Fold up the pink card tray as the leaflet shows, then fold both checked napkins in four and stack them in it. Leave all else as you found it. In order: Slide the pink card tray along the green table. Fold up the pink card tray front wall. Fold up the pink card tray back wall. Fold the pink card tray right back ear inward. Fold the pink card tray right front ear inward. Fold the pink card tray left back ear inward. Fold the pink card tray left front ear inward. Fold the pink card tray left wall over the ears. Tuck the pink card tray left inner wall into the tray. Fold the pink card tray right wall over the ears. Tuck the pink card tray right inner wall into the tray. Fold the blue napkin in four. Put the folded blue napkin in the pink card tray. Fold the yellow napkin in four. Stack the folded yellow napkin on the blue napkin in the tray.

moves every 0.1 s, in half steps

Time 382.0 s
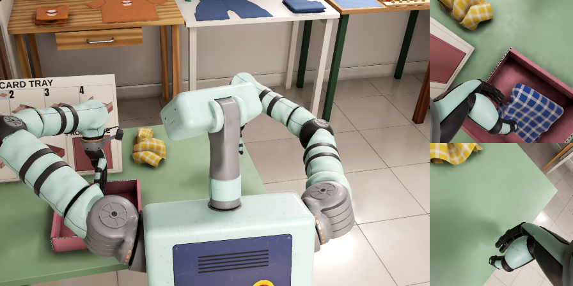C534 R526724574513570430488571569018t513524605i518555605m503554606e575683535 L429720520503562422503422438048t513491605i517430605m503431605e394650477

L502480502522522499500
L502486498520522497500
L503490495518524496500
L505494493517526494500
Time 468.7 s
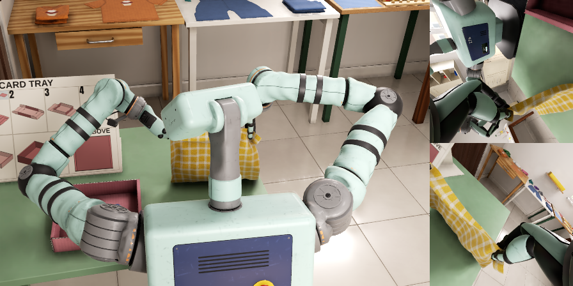C534 R531690547501598483488517598000t513533606i519539605m502538605e607647516 L479689542563561548443493582000t512467605i516459605m502461606e400693492

hold
hold
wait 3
R501504492 L501506490498500502500
R502512486 L502516484497500506500
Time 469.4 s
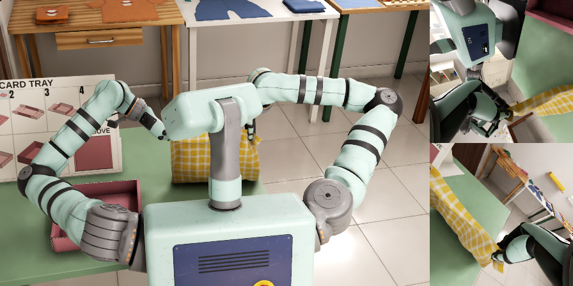C534 R531691546501598483488517598000t513533606i519539605m502538605e607647516 L479690541562563548443493582000t512467605i516459605m502461606e399693492

R501516482498500500500 L502518484495500507500
R501516482 L504516483495500507500
R502516484498500500500 L501518482497500506500
R502514484 L501518482497502505500
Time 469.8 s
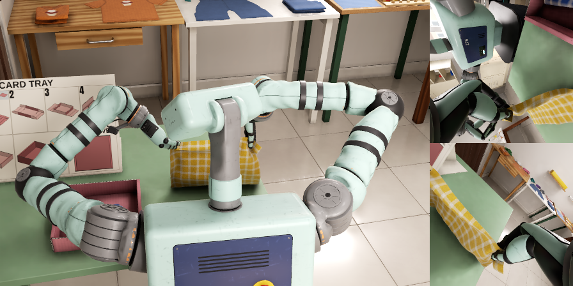C534 R531696542501598481488519598000t513533606i519539605m502538605e608649516 L479695537558567546444493582000t512467605i516459605m502461606e398694490

R502514484498500500500 L502516484495502505500
R502516484 L502518484495500507500
R502516484498500498500 L504518483497500506500
R502514484 L502516484497500506500
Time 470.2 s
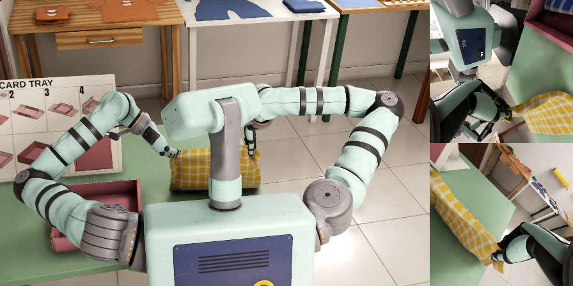C534 R531700539502598480488520597000t513533606i519539605m502538605e608650516 L479700534555571543444493583000t512467605i516459605m502461606e397695489

L500508488
R501500496
hold
hold
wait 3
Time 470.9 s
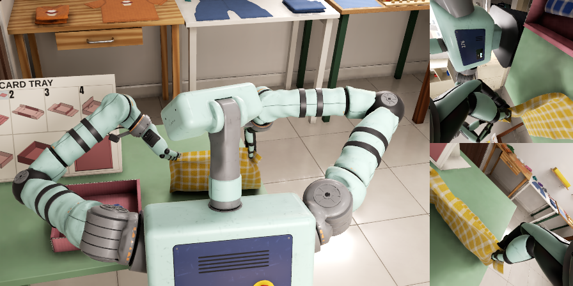C534 R532701538502598480488520597000t513533606i519539605m502538605e609650516 L479701533555572543444493583000t512467605i516459605m502461606e397695489

R499504504496500501500 L501506506498496498500
R498512512490500499500 L498514514497490496500
R498514514488500498500 L496518517497488496500
R498514512490500497500 L498518512497488496500
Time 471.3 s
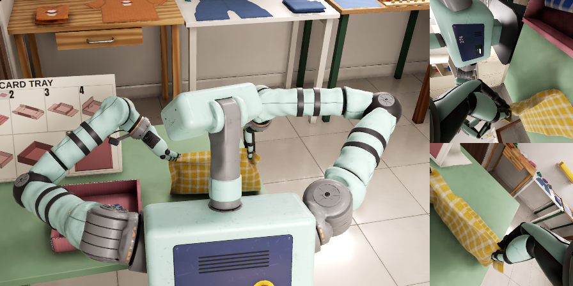C534 R531703541503596474489527596000t513533606i519539605m502538605e607652518 L479704536554572545439496579000t512467605i516459605m502461606e397697488

R499514510490500499500 L501516508498488498500
R499516506490500499500 L503514504496488499500
R501516506490502499500 L502514502496488501500e497504496
R501518506490502499500 L500516502496490503500e497502496
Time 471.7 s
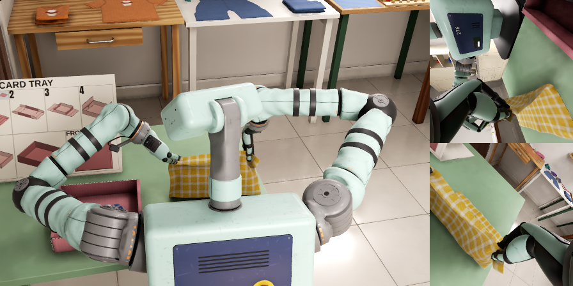C534 R531707543503594465489535593000t513533606i519540605m502538605e606654520 L479708538550573547432499574000t512467605i516459605m502461606e396699487

R501518506490500499500 L501514504496490501500
R501516506490500499500 L501512504496488501500
R500510502 L500508500
hold
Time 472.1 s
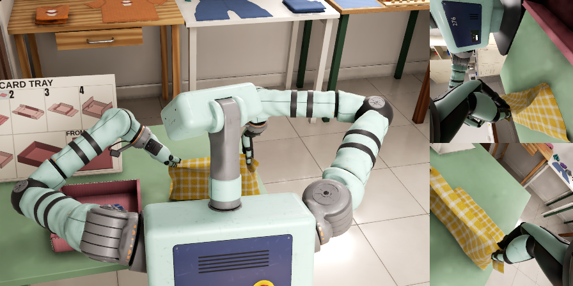C534 R531711544503591459490541591000t513533606i519540605m502538605e605657521 L479712539546574549427500569000t512467605i516459605m502461606e396700486

hold
hold
hold
R502498486504500499500 L502500488496498503500
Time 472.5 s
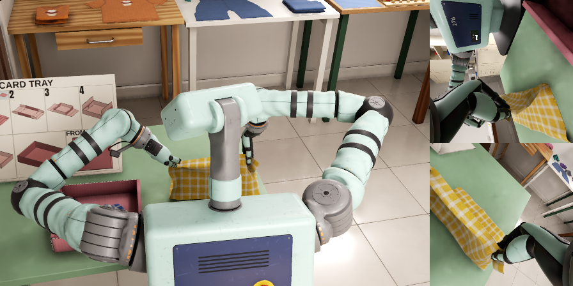C534 R531711544503591459490541591000t513533606i519540605m502538605e605657521 L479712539546574549427500569000t512467605i516459605m502461606e396700486

R502498471506500501500 L505502475494494503500
R502496467506500501500 L504502469495494505500
R504496467506502499500 L502504469495494505500
R504498469506502499500 L502504469495496505500
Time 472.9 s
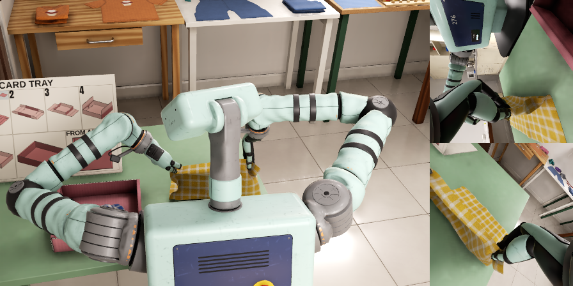C534 R531711538503593464490536593000t513533606i519540605m502538605e607655520 L479713533541578548424500565000t512467605i516459605m502461606e394699483

R502500471508500499500 L504504471495496505500
R502498469508500499500 L504504471494494503500
R502498471506500501500 L502502473494494503500
R501498482 L501500482
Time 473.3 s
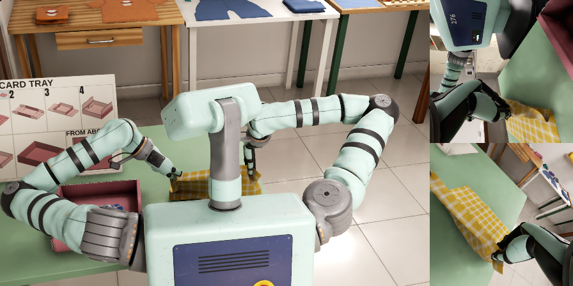C534 R532712532503595469490531595000t513533606i519539605m502538605e607653519 L479715527537581546421500562000t512467605i516459605m502461606e392698481

hold
hold
hold
hold
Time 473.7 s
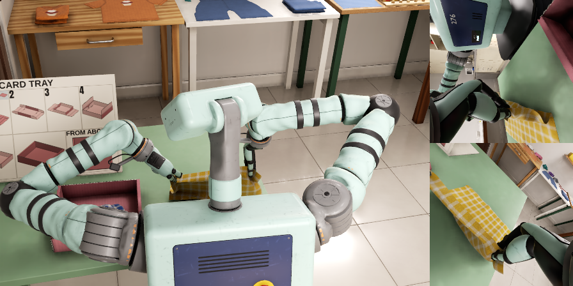C534 R532712531503595469490531595000t513533606i519539605m502538605e607653519 L479715526537581546421501562000t512467605i516459605m502461606e391698481

R501498492 L502496488502504500500
R502498488 L503496477502506500500
R502498488500500498500 L505496475502506500500
R502500488 L505496475504508497500
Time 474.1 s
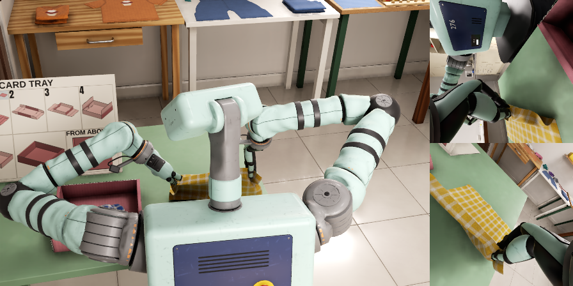C534 R532712530504595469491531595000t513533606i519540605m502538605e607653518 L480715522538580545424500565000t512467605i516459605m502461606e391698479

R502500488 L503500477504508497500
R501500490 L503502477502508498500
R501502490 L503504477502508498500
R503504490498502500500 L503510479504506497500
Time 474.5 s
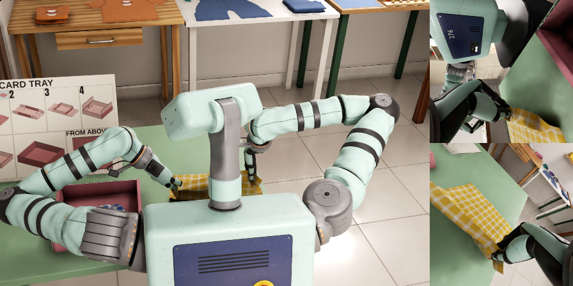C534 R532713528504595469491531595000t513533606i519540605m502538605e607653519 L480715518542579545427500569000t512467605i516459605m502461606e390700477

R503504490 L503512479504508497500
R501502490498500498500 L503510481502508498500
hold
R501498496 L501498496
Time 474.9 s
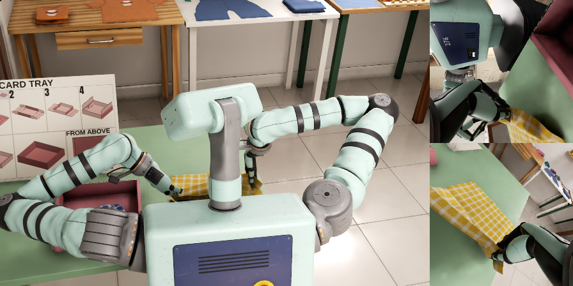C534 R532714526504595468492533594000t513533606i519540605m502538605e607653519 L481718514546577544431500572000t512467605i516459605m502461606e389702475

R502498498
L502498498
hold
hold
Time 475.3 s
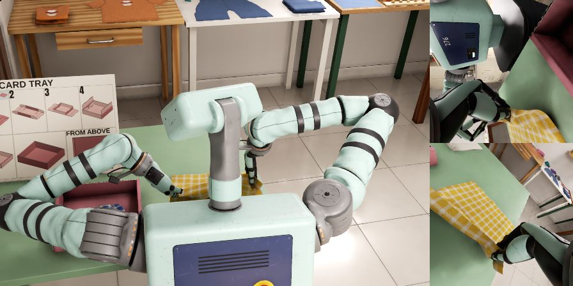C534 R532714526504594468491533594000t513533606i519540605m502538605e607653519 L481718514546577544431500572000t512467605i516459605m502461606e389702475

hold
hold
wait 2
Le494478501
Le488454500
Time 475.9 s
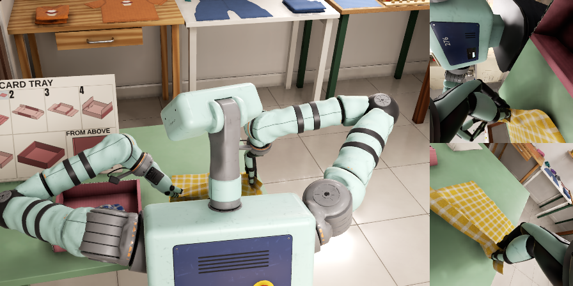C534 R532714526504594468491533594000t513533606i519540605m502538605e607653519 L481718514546577544431500572000t512467605i516459605m502461606e389700475

Le488446500
Le492456499
hold
hold
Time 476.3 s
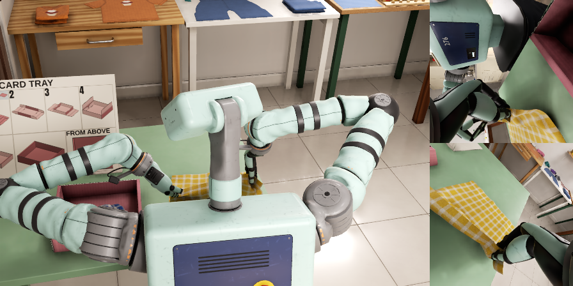C534 R532714526504594468491533594000t513533606i519540605m502538605e607653519 L481718514546577544431500572000t512467605i516459605m502461606e387691475

hold
hold
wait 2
R499496504498500502500 L499490506498494500500
R498492512 L498484516494486501500
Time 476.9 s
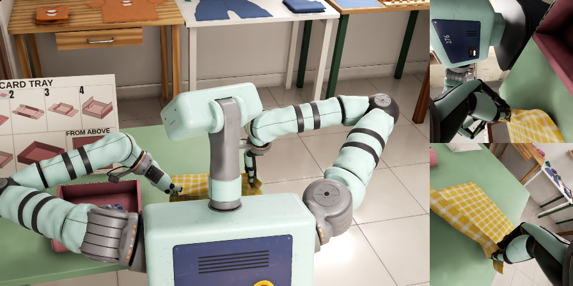C534 R532714527504594467491533594000t513533606i519540605m502538605e607653519 L481717516544578545428501570000t512467605i516459605m502461606e387691475

R500492516496500501500 L499484520490484503500
R500492516 L497486523490486503500
R498492516496500501500 L497486525490484503500
R499492518494500499500 L499488524488482504500
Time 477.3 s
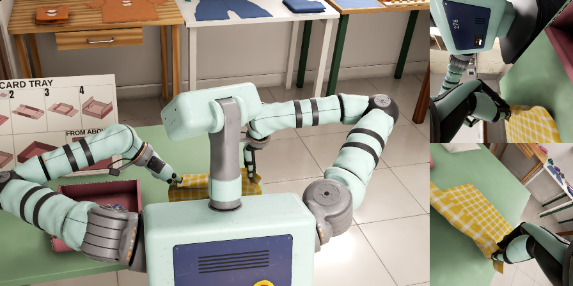C534 R532712531504593463491537592000t513533606i519540605m502538605e607654519 L480715521537583543420504560000t512467605i516459605m502461606e388688477

R499494520494500499500 L497490525488482502500
R499496520492500501500 L498492527488482500500
R499498522492500501500 L500494528488480500500
R499500524492502501500 L500496528488480502500
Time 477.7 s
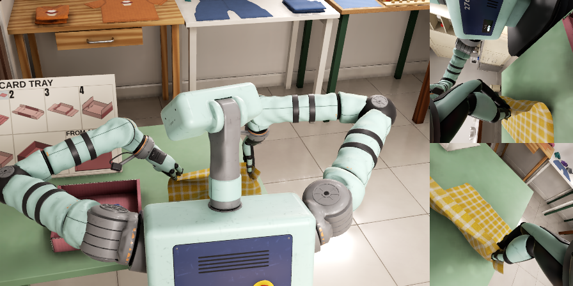C534 R531712536504590457491543590000t513533606i519540605m502538605e606655520 L479714528530587539412509547000t512467605i516459605m502461606e389686480

R498502527492502501500 L500500528486480500500
R498504527492500499500 L500502530486480498500
R500506526492500499500 L500504530486478498500
R500508528492502501500 L500508530486478498500
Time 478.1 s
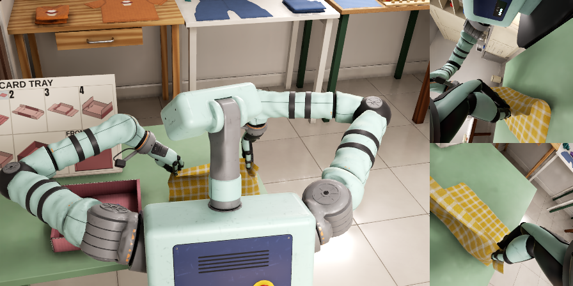C534 R531714543503587451492549587000t513533606i519540605m502538605e604657522 L479715535525591533406515531000t512467605i516459605m502461606e392686484

R500512528490502501500 L500510530488478498500e510500515
R500514528490500499500 L502512528488478498500e510500513
R502516528490500499500 L502514528487478496500e510504513
R502518526490502499500 L502514528487478496500e510508513
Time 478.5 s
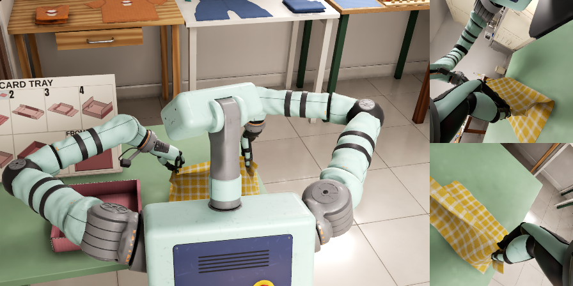C534 R531718549503582443492557582000t513533606i519540605m502538605e601661525 L479719542523594527403520513000t512467605i516459605m502461606e394686486

R499520524490502499500 L502516526487478496500t502485495
R499520524490500499500 L501516524487480496500
R501522524490502499500 L501518524487480494500
R499524522490502499500 L501518524489480493500
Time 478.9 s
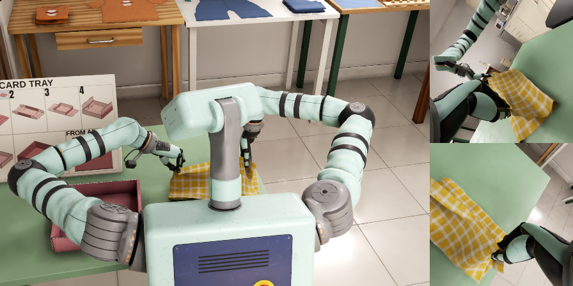C534 R531723555503577436494564577000t513533606i519540605m502539606e597665528 L480724548523595520403524495000t512466605i516458605m502461606e395688489

R499524522490500499500 L503520522489482493500
R501524520490500499500 L503522520489482493500
R500526518492502499500 L500522518491482493500
R500526516492500499500 L502522518493482493500
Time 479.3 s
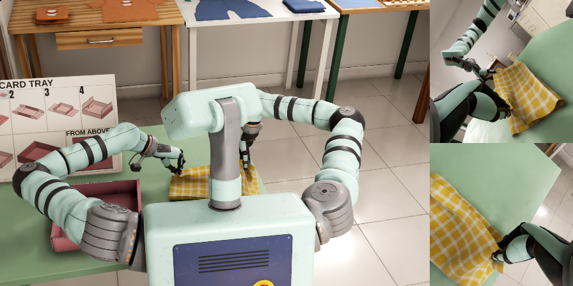C534 R531729560503571430494570571000t513533606i519540605m502539606e592670530 L480729553525595516406528480000t512466605i516458605m502461606e397691490

R502528514492500499500 L502522516493482491500
R504526512494500499500 L502522512493484491500
R503514506496500499500 L503512506495490495500
L502502500
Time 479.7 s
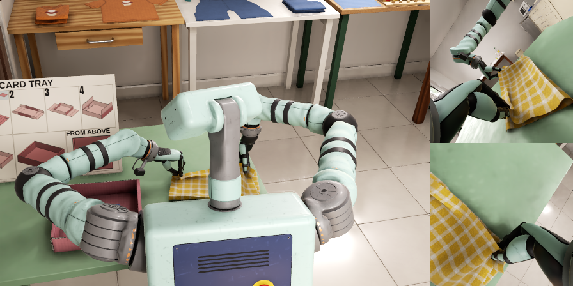C534 R531734562503568426495574567000t513533606i519540605m502539606e589674532 L481734555529595513410532470000t512466605i516458605m502461606e398695490

hold
hold
hold
R500498500
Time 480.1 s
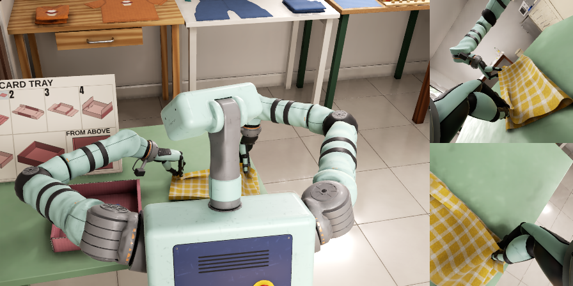C534 R531734562503568427495573568000t513533606i519540605m502539606e589674532 L481734555529595514410532470000t512466605i516458605m502461606e398695490

hold
hold
R501480490506500501500 L501480492505508505500
R500462482510500501500 L500464482510518511500
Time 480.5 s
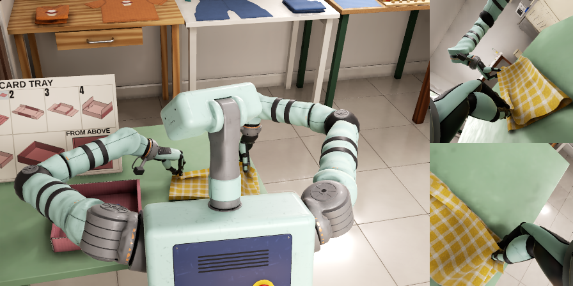C534 R531732561503570429495571570000t513533606i519540605m502539606e590673531 L480731554527595515408530475000t512466605i516458605m502461606e398694490

R501456476512500502500 L499458476510520511500
R500460474512500502500 L498460472510520511500
R500462472512500500500 L498460470514522510500
R500462470512498500500 L499462466513524508500
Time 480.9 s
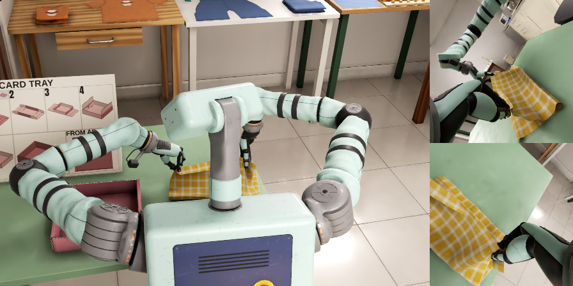C534 R531723556503577436494564577000t513533606i519540605m502539606e595667529 L480723548522595520403524493000t512466605i516458605m502461606e396689489

R501464465512498500500 L501466462513524506500e491480491
R501466464512498500500 L500466460515524506500
R501468462512498500500 L500470458515524506500
R500472460512500500500 L502476455515526506500
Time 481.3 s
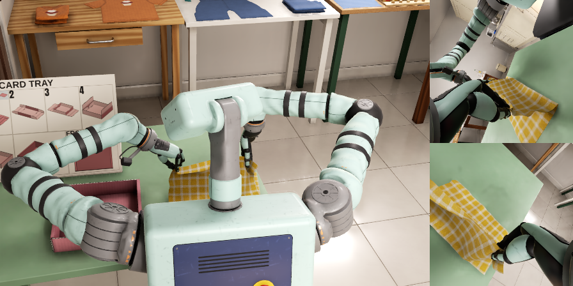C534 R531717548503583445493555583000t513533606i519540605m502538605e600661525 L480716539522594527403519514000t512466605i516458605m502461606e393684486

R500476460512500500500 L502480453515526504500
R503478461512498500500 L501484451515526504500
R503482461510498501500 L503488451516526502500
R503486461510498501500 L503494451516526502500
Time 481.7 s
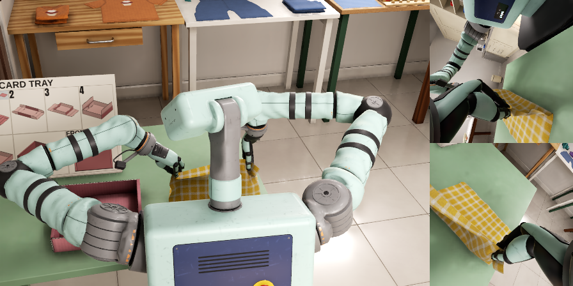C534 R531713540504588453492547588000t513533606i519539605m502538605e604657522 L480714529526590535407513535000t512466605i516458605m502461606e390684482

R503490461510498501500 L504500453517526504500
R503494463510500501500 L506504453516526502500
R501498465510500501500 L506508455514524500500
R502500467508498499500 L504512457514524500500
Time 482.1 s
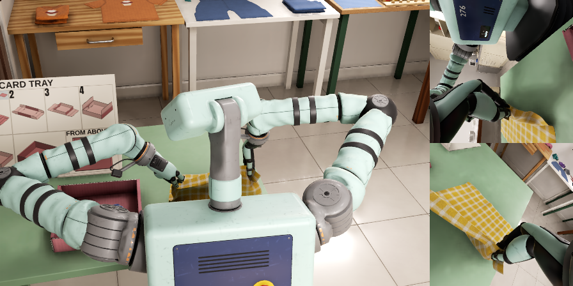C534 R531713532504592461491539591000t513533606i519539605m502538605e606654520 L481715519532586540416507553000t512466605i516458605m502461606e388686478

R502502471508498499500 L504516459514524498500
R502506473508500499500 L505518463514524498500
R503506475506500501500 L506522467512520498500
R503506479504500501500 L506522473508516499500
